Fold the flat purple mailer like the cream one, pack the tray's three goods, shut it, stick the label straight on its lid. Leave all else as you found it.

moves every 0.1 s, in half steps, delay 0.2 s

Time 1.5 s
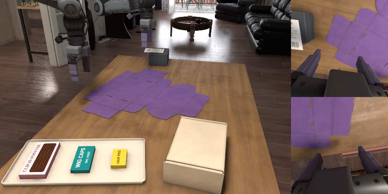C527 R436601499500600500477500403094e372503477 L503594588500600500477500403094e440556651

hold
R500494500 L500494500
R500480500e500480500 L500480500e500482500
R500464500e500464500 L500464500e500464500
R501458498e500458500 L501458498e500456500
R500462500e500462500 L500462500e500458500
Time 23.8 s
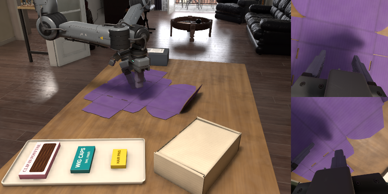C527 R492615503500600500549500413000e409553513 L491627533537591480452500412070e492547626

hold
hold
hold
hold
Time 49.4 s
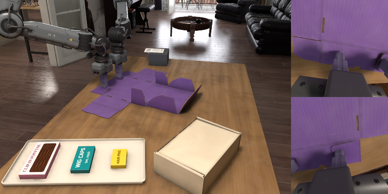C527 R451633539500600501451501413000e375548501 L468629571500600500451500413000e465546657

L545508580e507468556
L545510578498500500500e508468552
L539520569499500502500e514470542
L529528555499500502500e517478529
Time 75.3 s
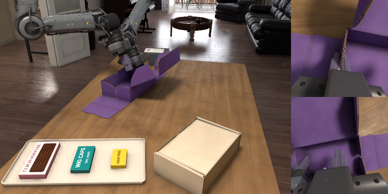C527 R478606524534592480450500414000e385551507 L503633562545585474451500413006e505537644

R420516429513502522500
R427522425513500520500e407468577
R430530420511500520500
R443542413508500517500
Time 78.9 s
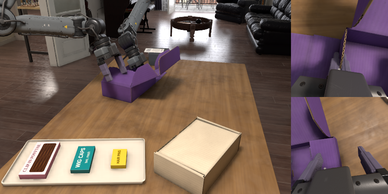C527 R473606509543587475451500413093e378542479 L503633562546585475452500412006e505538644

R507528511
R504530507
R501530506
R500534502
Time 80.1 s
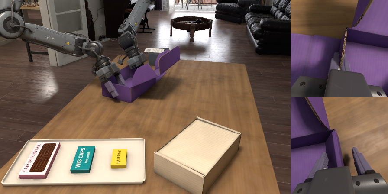C527 R474628511550582472451500413062e381546485 L503633562546585475452500412006e505538644

R497504497500500500476
R498498499
R496496491
R495496489497502503490
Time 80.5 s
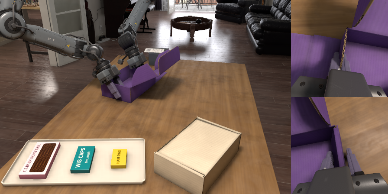C527 R475630512551581473451501413029e381546486 L502633562545585474452499413006e505538644

R496498491497502503490
R496502493497500503490
R497502497496500501490 L497512505502502500500
R500500498496502501492
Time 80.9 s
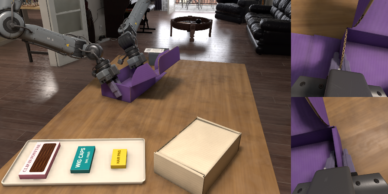C527 R474629511551582473451501413016e380545485 L503633562545585475452500412006e505538644

R500500500499502502493
R500500502500502500493
R500500502500502500494
hold
hold
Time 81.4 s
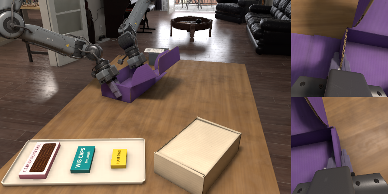C527 R474629510551582472451500413013e380546486 L503633562545586475451500413006e505538644

hold
hold
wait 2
R502504501500502500508
R500512502
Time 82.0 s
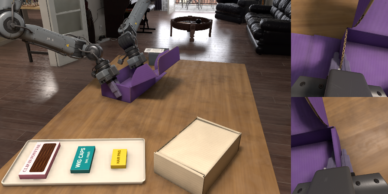C527 R474629510551581472451500413013e381546486 L503633562545585475451500413006e505538644

R500518502
R500524502500500500508
R500526500
R500528500
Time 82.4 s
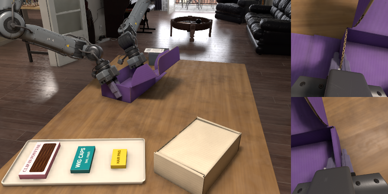C527 R474630510550582472451500413015e381546486 L503633562545585475452500413006e505538644

R500528500
R502528500497502497510
R502528500497502495503
hold
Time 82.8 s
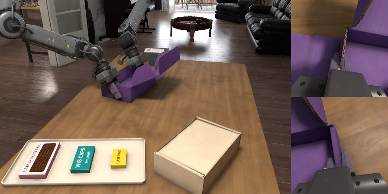C527 R474631511548583473451500413021e381546486 L503633562545585475452500413006e505538644

hold
hold
hold
hold
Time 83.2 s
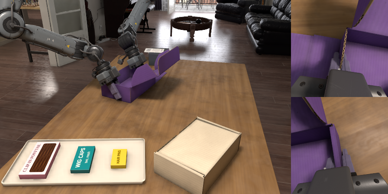C527 R473632511548584474451501413017e381546486 L503633562546585475452500413006e505538644

R503514497
R503506497
R504504499
hold
R502508500
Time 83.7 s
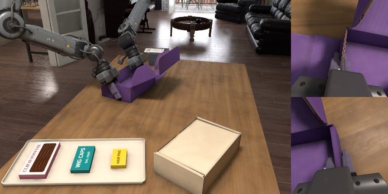C527 R474631511549583473451500413017e380546486 L503633562546585475452500413006e505538644

hold
R502508500497500497500 L499500502500500500500
hold
L500500500
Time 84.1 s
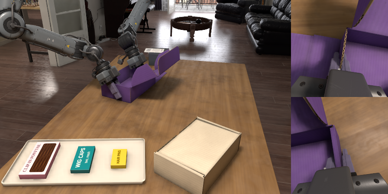C527 R474631511549583473451500413017e381546486 L502633562546585475452500412006e505538644

hold
L500500500500500500500
hold
hold
hold
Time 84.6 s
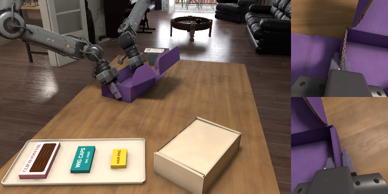C527 R474631511549582473451500413017e381546486 L502633562545586475452500412006e505538644

R500510500497500497483 L500500500500500500520
hold
hold
hold
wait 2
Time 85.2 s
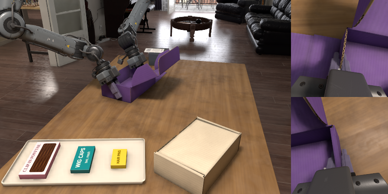C527 R474631511550582473451500413013e381546486 L502633562545586475452500412015e505538644

hold
L493488506500502500500
L483470508
L477448514503498505500
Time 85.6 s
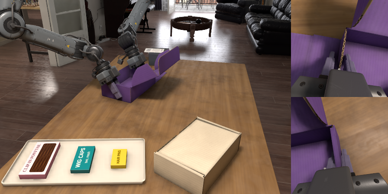C527 R474631511550582473451500413013e381546486 L502632562545586475452500412026e505537645

L471426517510498516500
L478424520511500520500
L490438521510500516500e474488564
L496452519508500515500e454500558
